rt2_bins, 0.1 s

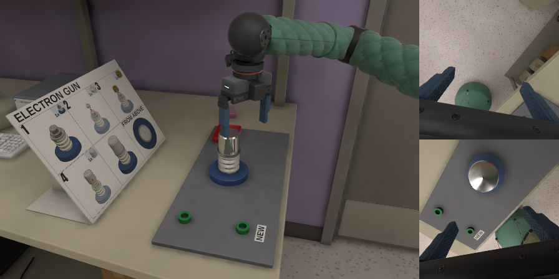R 497 -494 195, 0 0 -100, -87 -50 0, 110. L 903 -24 314, 0 0 -100, 0 -100 0, 110. Camera 647 201 557, -8 -87 -49, -99 10 -2

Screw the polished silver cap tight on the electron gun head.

0 123 138 129 128 129 150 0 128 128 128 128 128 128 0
